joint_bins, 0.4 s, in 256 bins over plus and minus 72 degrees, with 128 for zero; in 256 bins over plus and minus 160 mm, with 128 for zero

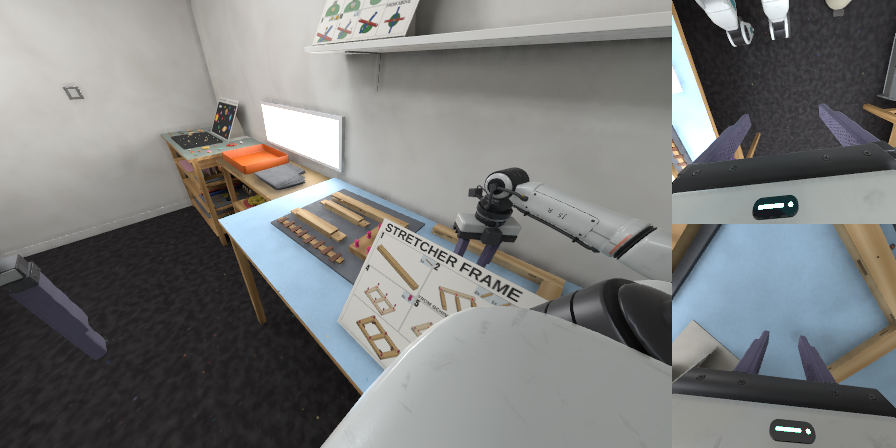R joints 111 122 -106 100 -101 93 32, 188 -638 889, 0 -1 -100, -79 -61 0, 55. L joints 111 31 -88 99 -70 100 -110, 424 113 1088, 0 0 -100, 0 100 0, 128. Torso joints 366. Base. Head -45 35. Camera 130 -62 1353, 58 -58 -57, -71 -71 0

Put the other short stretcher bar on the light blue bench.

128 128 128 128 128 128 128 109 128 128 128 128 128 128 128 255 128 184 128 127 128 128
